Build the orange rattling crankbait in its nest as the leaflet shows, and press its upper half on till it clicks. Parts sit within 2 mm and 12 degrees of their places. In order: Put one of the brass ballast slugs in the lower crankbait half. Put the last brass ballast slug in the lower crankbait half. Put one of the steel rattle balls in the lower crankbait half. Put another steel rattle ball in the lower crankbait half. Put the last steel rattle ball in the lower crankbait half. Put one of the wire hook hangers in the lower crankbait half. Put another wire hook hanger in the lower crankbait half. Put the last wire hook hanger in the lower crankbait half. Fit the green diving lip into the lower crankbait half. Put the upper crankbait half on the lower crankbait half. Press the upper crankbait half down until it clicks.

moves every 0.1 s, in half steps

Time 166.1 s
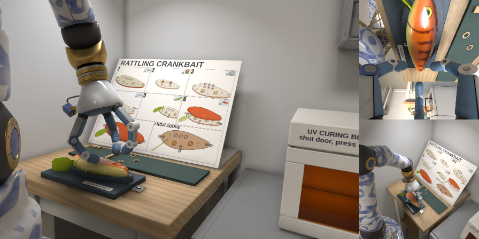C510 R469540377528595486581485557051t500466636i529516635m471517635e449433320

Rt500500499m499500500
hold
hold
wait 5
R503516503500502500500
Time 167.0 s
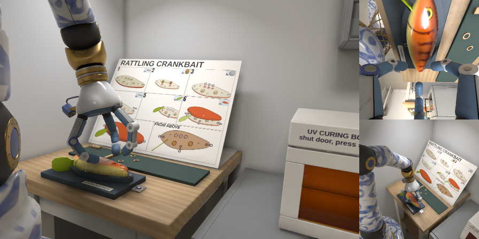C510 R469541377528595486581485557052t500466635i529517635m470517635e449433320

R502530505
R500530504
R502520501
R500510500
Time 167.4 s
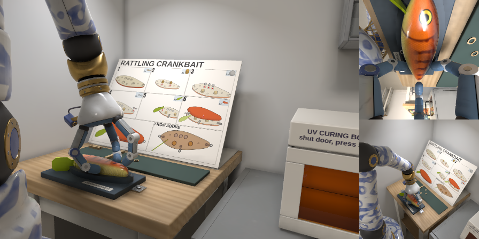C510 R469547377528595485581485556052t500466635i529517635m470517635e447434325

R500502500
hold
hold
Rt500505498i496498498m504498498
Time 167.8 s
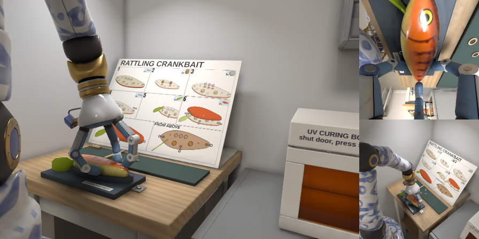C510 R469547377528595486581485556052t500466635i529517635m470517635e447434325

hold
Rt500503498i496498498m504498498
Rt500499500i499499500m501499500
Rt500502500i496497499m504498499
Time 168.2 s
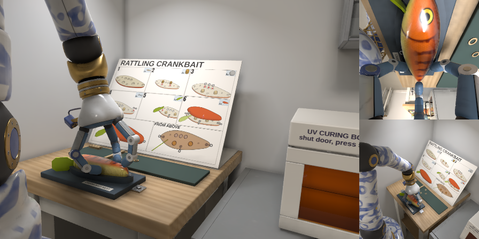C510 R469547377528595486581485556048t500468634i528516634m472516634e447434325

hold
Rt500504498i496497498m504498498
hold
hold
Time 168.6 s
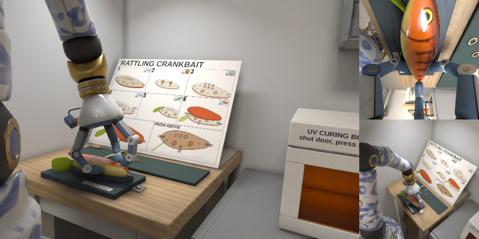C510 R469547377528595486581485556045t500468634i527516634m474515633e447434325

Rt500504497i496497496m503498498
Ri496497497m502499499
hold
hold
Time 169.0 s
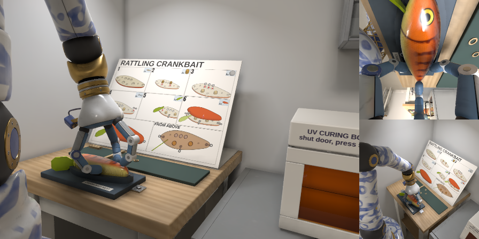C510 R469547377528595486581485556044t500469633i527516633m475514631e447434325

hold
hold
hold
Ri496495497m500500501
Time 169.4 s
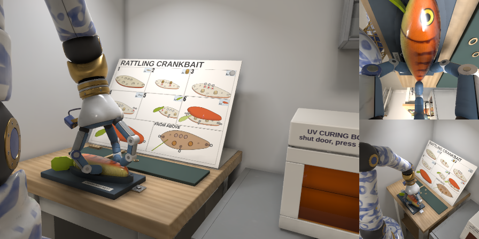C510 R469547377528595486581485556044t500469633i527516633m475514631e447434325

R499496502
hold
R500496500
hold
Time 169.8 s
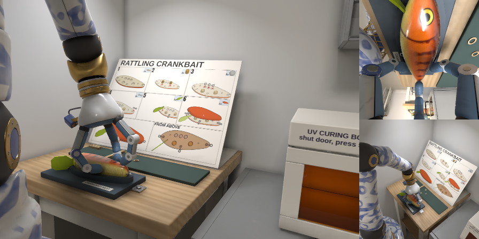C510 R469546377528595486581485556044t500468633i526516633m475514632e447434325

hold
R500498500
hold
hold
hold
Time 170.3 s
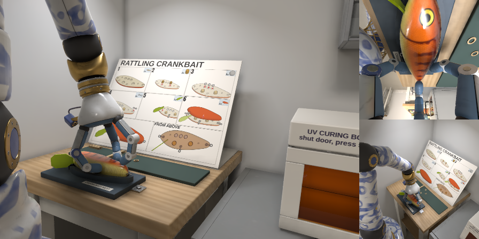C510 R469546377528595486581485556044t500468633i526516632m475514632e448434325

R500500500
R500502500
R500502500
R500502500
hold
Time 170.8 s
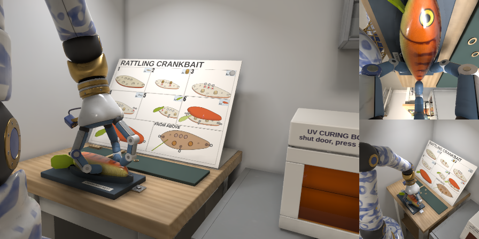C510 R469547377528595486581485556044t500468633i526516632m475514632e447434325

R500502500
hold
hold
Rt500503499i498496499
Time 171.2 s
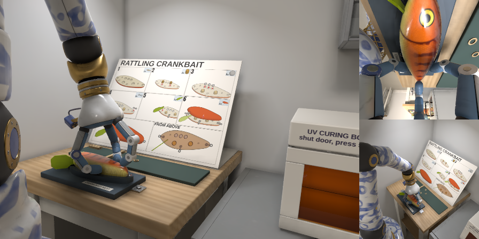C510 R469547377528595486581485556044t500468633i526516632m475514632e447434326

Rt500501499i499499499
Rt500500501i501500500
Rt500498502i501501501m499501500
Ri502501502m498501500
Rt500498503i502501503m497502502
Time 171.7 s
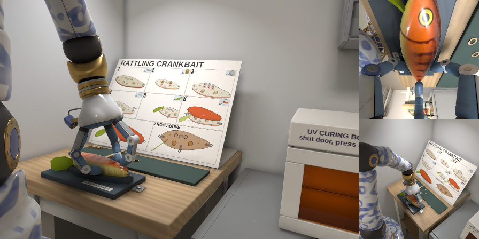C510 R469547377528595486581485556047t500467634i528517633m475514632e447434326

Rt500498503i502501503m496502503
Rm497502503
Rt500500499m497502503
Rm499501501
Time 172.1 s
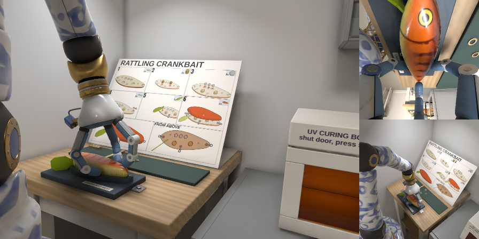C510 R469547378528595486581485556052t500465636i530518636m471517635e447434326

Rm500500499
Rt500500501
Rt500500501
Ri501500501
Rt500499501
R500500500
R500498500
Rt500499500
R500496500m500500501
R500492500m498501503
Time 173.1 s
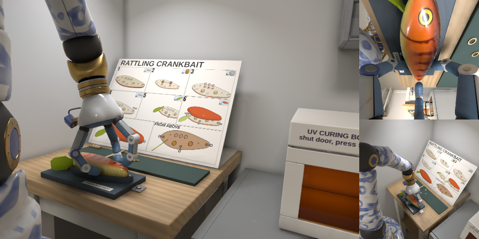C510 R469547377528595486581485556053t500465637i530518637m471517634e448434325

R500488500
R500486500
R500482500t500500501
R499476502
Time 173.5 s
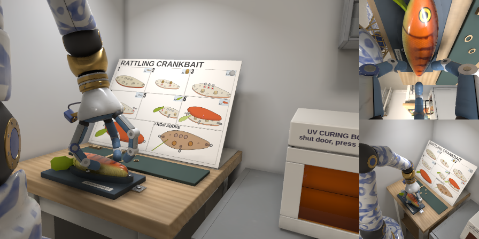C510 R469543377528595486581485556054t500465637i530518637m469518637e448433323

R497468501
R494458499503502508500
R487450499509502515500
R477450498511502520500
